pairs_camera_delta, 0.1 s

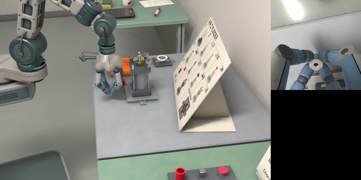R -97 -5 1432, 4 86 50, 75 -36 56, 17, tips 0 -18 156, 18 0 156, 0 18 156, -18 0 156. Base. Camera 767, -4 -86 -51

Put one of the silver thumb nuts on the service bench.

position x=+1 y=+16 z=+8 rotation rx=+0.1 ry=-0.1 rz=-0.4 grip=-15 thumb thumb_x=+0 thumb_y=+17 thumb_z=-9 index index_x=-26 index_y=+0 index_z=-16 middle middle_x=+0 middle_y=-27 middle_z=-17 ring ring_x=+25 ring_y=+0 ring_z=-16 | base forward=+0 left=+0 turn_left=+0.0
